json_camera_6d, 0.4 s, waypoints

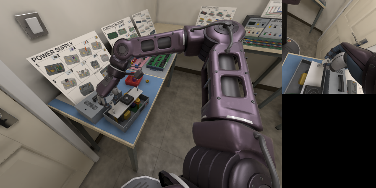R -115 37 419, 0 70 72, -76 46 -45, 11, tips 13 27 104, 20 50 105, 6 51 106, -8 36 47, -18 35 43. Base. Head -31 46. Camera 482, 0 -70 -72
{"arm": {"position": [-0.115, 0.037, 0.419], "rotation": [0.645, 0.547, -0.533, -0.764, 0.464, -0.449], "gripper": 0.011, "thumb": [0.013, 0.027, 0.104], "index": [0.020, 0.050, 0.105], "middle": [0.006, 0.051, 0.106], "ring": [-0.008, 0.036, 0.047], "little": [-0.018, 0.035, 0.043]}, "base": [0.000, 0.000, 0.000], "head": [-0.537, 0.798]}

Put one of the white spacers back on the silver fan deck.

{"arm": {"position": [-0.117, 0.053, 0.435], "rotation": [0.646, 0.547, -0.533, -0.764, 0.464, -0.449], "gripper": 0.000, "thumb": [0.013, 0.038, 0.101], "index": [0.019, 0.046, 0.104], "middle": [0.005, 0.045, 0.103], "ring": [-0.008, 0.036, 0.047], "little": [-0.018, 0.034, 0.043]}, "base": [0.000, 0.000, 0.000], "head": [-0.537, 0.798]}
